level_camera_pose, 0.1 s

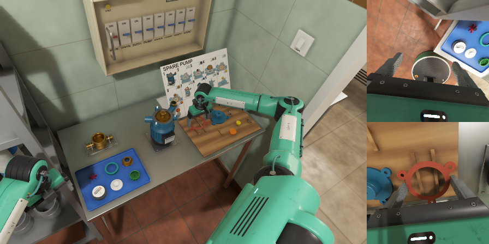R 163 949 791, 0 100 0, -86 0 -51, 95. L -352 791 286, 0 100 0, 63 0 78, 110. Base. Camera 996, 7 77 63, 100 -9 0
R541737448500600500414500449095 L412698322500600500563500578110 B500500500

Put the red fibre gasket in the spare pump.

R539727447500600501414500448093 L412698321
